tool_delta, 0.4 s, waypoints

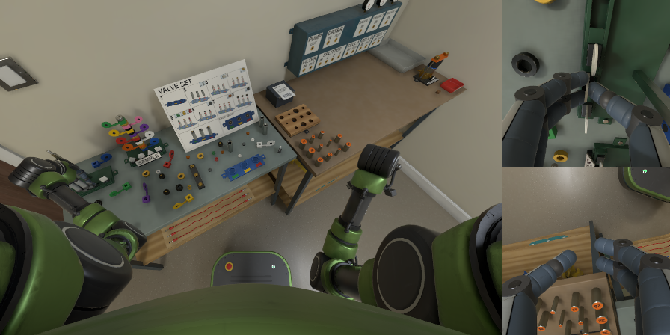R 392 635 285, 0 100 0, -93 0 -37, 20, tips 0 -19 145, 12 18 147, -12 18 147. L -677 723 334, 4 100 2, -50 0 86, 0, tips 0 9 145, 12 -6 146, -12 -5 146. Base. Head 0 60. Camera 1551, 0 87 50, 100 0 0

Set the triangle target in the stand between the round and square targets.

R500500500500500500501t500500500i500501500m500501500 L500500503t500488495i500508497m500509496 B500500500
